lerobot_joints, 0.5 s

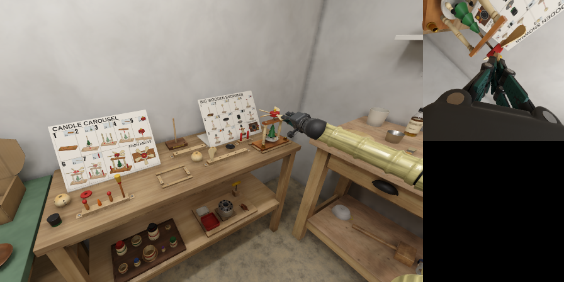R joints 99 98 83 98 24 24 -57, 723 -882 1044, 92 -36 -15, 31 46 83, 3. Torso joints 539. Base. Head -31 28. Camera 128 -73 1417, 76 -44 -48, -51 -86 -2
{"j1.pos": 99.0, "j2.pos": 98.4, "j3.pos": 82.8, "j4.pos": 98.3, "j5.pos": 23.8, "j6.pos": 23.5, "j7.pos": -57.2, "grip.pos": 2, "t1.pos": 539.4, "forward.pos": 0.0, "left.pos": 0.0, "turn_left.pos": 0.0, "pan.pos": -30.8, "tilt.pos": 28.4}

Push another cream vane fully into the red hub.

{"j1.pos": 99.2, "j2.pos": 97.1, "j3.pos": 82.1, "j4.pos": 96.6, "j5.pos": 23.3, "j6.pos": 23.0, "j7.pos": -56.6, "grip.pos": 0, "t1.pos": 539.5, "forward.pos": 0.0, "left.pos": 0.1, "turn_left.pos": 0.0, "pan.pos": -30.7, "tilt.pos": 28.5}
